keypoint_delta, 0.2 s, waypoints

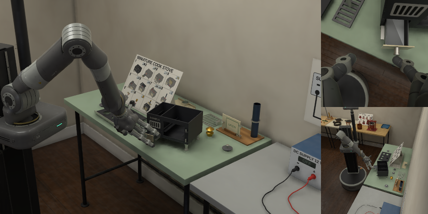R -128 980 1860, 27 85 46, 87 0 -50, 81, tips 0 -53 176, 30 125 157, 0 51 178, -30 123 158. Base. Camera 1057, 0 41 91, 100 0 0

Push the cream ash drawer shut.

R514499525496501503504501498t500500500i500499500m500500500r500502499 B500500500
